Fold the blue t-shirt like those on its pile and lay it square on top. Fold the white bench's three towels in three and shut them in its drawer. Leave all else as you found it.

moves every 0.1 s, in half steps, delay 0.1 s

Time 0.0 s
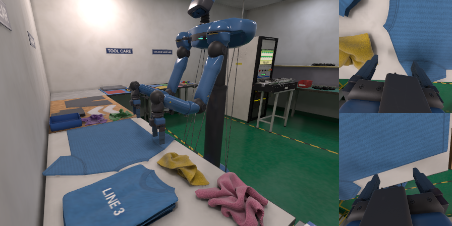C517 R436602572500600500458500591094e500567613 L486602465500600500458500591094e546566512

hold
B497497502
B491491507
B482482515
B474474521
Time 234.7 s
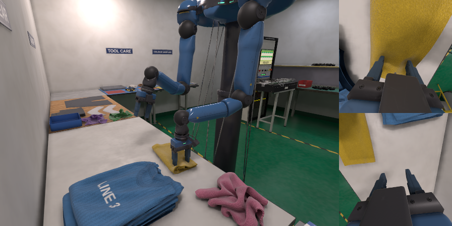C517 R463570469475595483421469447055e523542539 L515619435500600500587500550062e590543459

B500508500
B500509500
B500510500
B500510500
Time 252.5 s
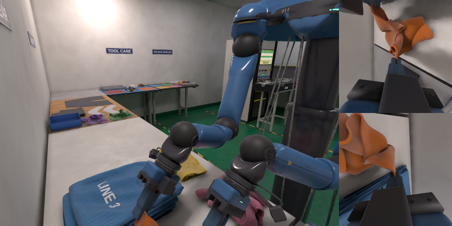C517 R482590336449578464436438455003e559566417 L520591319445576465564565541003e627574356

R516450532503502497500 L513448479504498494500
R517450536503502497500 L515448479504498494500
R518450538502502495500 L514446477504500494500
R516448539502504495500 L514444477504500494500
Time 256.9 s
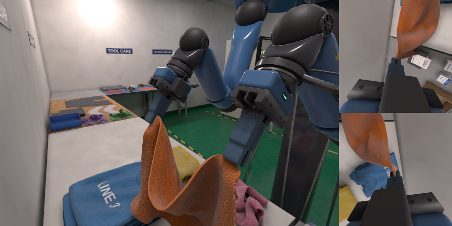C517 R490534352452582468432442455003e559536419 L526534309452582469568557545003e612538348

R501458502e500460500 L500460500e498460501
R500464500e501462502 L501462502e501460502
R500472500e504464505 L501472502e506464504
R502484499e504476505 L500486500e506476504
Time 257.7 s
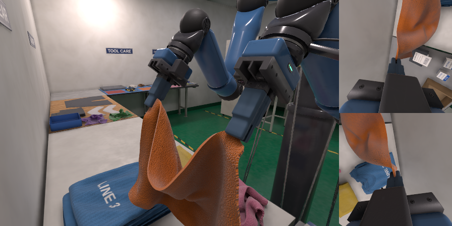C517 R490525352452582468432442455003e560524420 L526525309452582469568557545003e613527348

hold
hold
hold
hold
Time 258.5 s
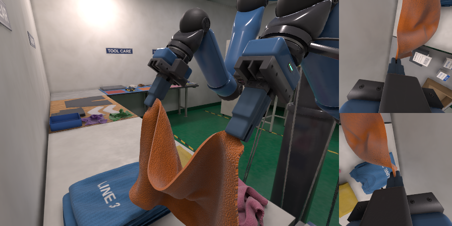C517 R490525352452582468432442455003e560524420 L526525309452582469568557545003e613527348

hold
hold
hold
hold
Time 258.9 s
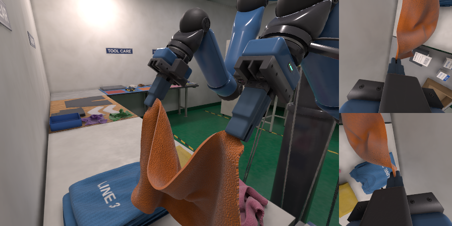C517 R490525352452582468432442455003e560524420 L526525309452582469568557545003e613527348

hold
hold
hold
hold
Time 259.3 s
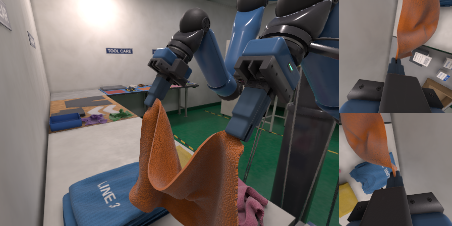C517 R490525352452582468432442455003e560524420 L526525309452582469568557545003e613527348

hold
hold
hold
hold
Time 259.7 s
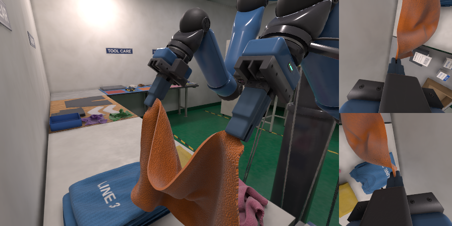C517 R490525352452582468432442455003e560524420 L526525309452582469568557545003e613527348

hold
hold
hold
hold
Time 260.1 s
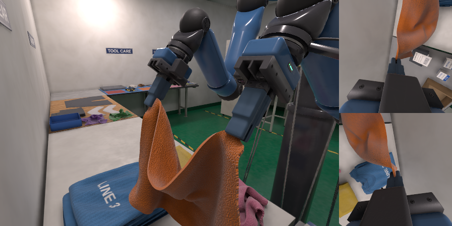C517 R490525352452582468432442455003e560524420 L526525309452582469568557545003e613527348

hold
hold
hold
hold
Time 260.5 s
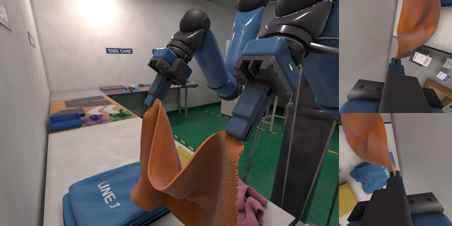C517 R490525352452582468432442455003e560524420 L526525309452582469568557545003e613527348

hold
hold
hold
hold
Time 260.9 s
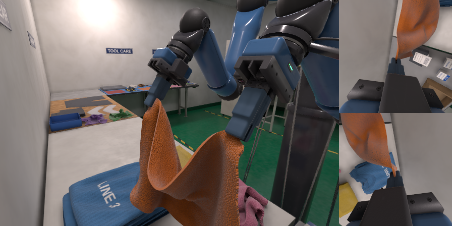C517 R490525352452582468432442455003e560524420 L526525309452582469568557545003e613527348

hold
hold
R495490515 L505490491
R491482530499500503500 L510480483498498501500
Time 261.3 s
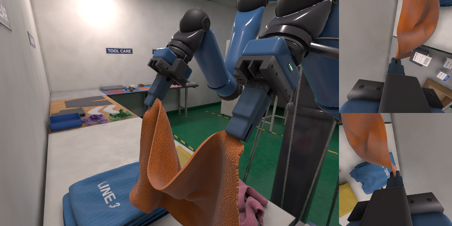C517 R490524353452582468432442455003e560524420 L526524309452582469568557545003e613527348

R489480535 L513478479
R488480533 L513480479498500501500
R488478533499502503500 L511478480499500503500
R490478533 L513478479499500503500
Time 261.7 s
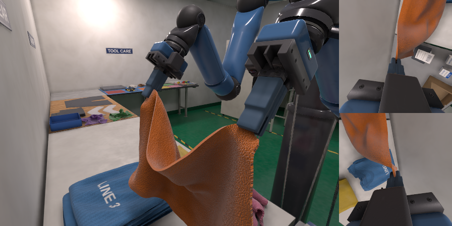C517 R487520360451581467433441455003e558525422 L529520304451581467567559545003e612526346

R490478533 L512478477498500501500
R487478531499500503500 L512478477498500501500
R488480533 L513478479499500503500
R492482532 L510482483499498503500
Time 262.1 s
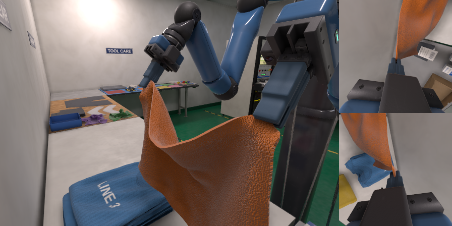C517 R485515367449579467434439456003e557525424 L532515299450580466566560544003e611525344

R493488520498500501500 L506488489498498501500
hold
hold
hold
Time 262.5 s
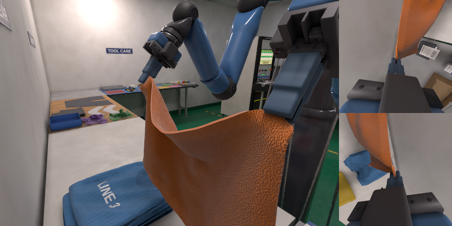C517 R483513371449579466434438457003e556525426 L533513297449579465566561544003e611525342

hold
hold
hold
hold
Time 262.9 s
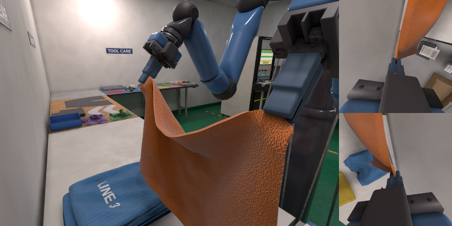C517 R484513371449579466434438456003e556525426 L532513297449579465566561544003e611525342

hold
hold
B500497500
B500493500
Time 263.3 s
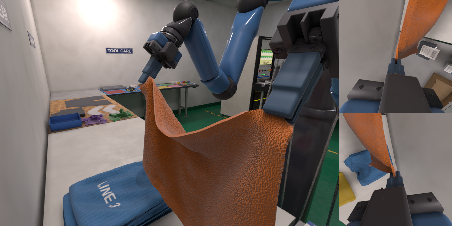C517 R483513371449579466434438456003e556525426 L532513297449579465566561544003e611525342

B500489500
B499485500
B499480500
B499476500
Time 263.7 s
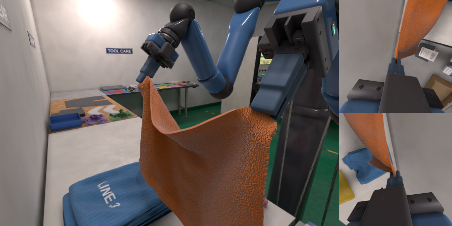C517 R481513375449579466434439456003e554525429 L530513301449579465565561544003e609525346

B499473500
B499469500
B499466500
B499462500
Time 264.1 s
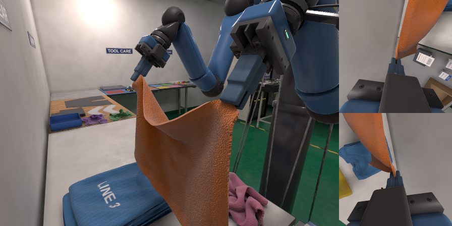C517 R474513386449579466434438456003e547525440 L523513312449579465565561544003e602525357

B498459500
B498456500
B498453499
B498450499
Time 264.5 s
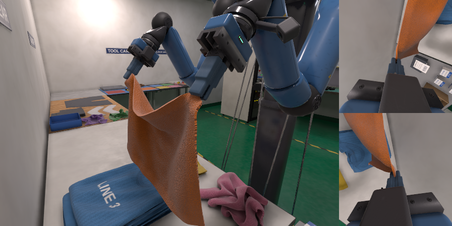C517 R464513403449579466434438456003e538525455 L513513329449579465566561544003e593525372

B498448500
B498446500
B498444500
B498443500
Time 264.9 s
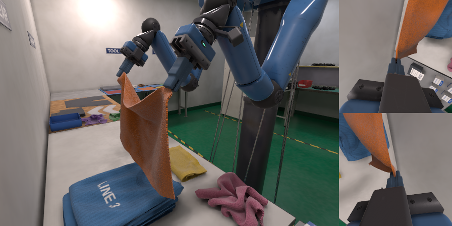C517 R451513423449579466434438457003e526525475 L500513349449579465566561544003e581525392

B498441500
B498440500
B498439500
B498439500
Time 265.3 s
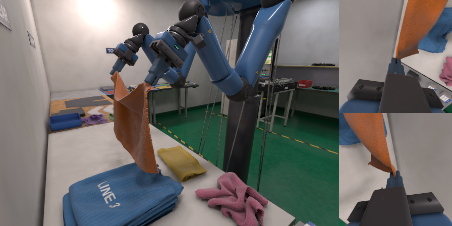C517 R437513446449579466434438457003e512525498 L486513372449579465566561544003e567525414

B498438499
B498438499
B498439500
B497439500
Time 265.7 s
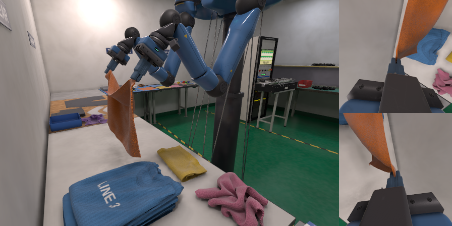C517 R423513470449579466434438457003e497525522 L471513396449579465566561544003e552525438

L502500499 B497440500
B498441500
B498443500
B498445500
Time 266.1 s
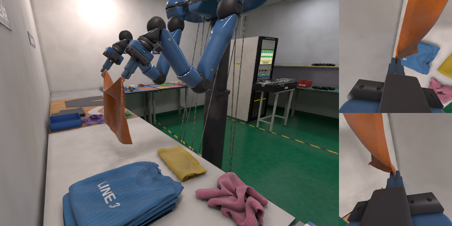C517 R409513493449579466434438457003e483525545 L458513419449579465566561544003e538525461

B498446500
B499449500
B498451499
B498454499
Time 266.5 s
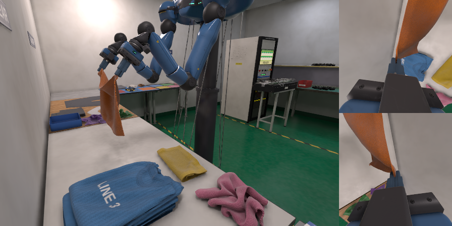C517 R396513513449579466434438457003e470525565 L445513439449579465566561544003e525525482

B498457500
B499460500
B499463500
B499467500
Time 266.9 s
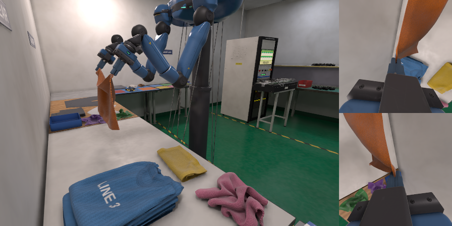C517 R386513530449579466434438457003e460525582 L435513456449579465566561544003e515525499

B499470500
B499474500
B499478500
B499482500
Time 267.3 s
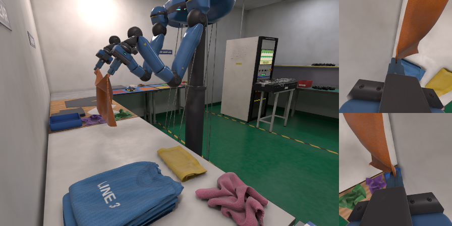C517 R379513541449579466434438457003e453525594 L428513467449579465566561544003e508525510

B499486500
R503498497 B500490500
B500494500
hold
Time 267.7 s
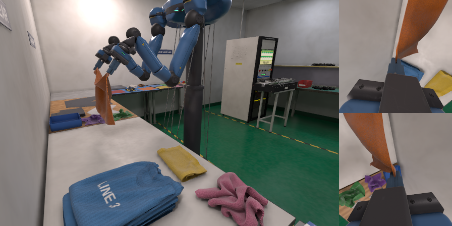C517 R377513546449579466434438457003e450525600 L425513472449579465566561544003e504525516

hold
hold
hold
hold
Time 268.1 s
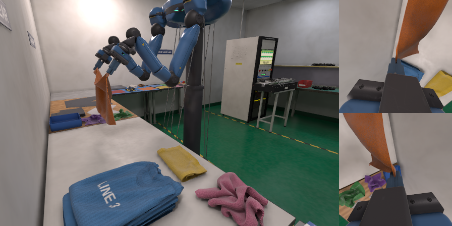C517 R377513545449579466434438457003e449525600 L425513471449579466566561544003e504525516

hold
hold
hold
hold
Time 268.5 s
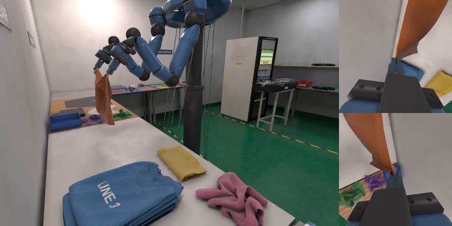C517 R376513546449579466434438457003e449525600 L425513471449579465566561544003e504525516

hold
hold
hold
hold
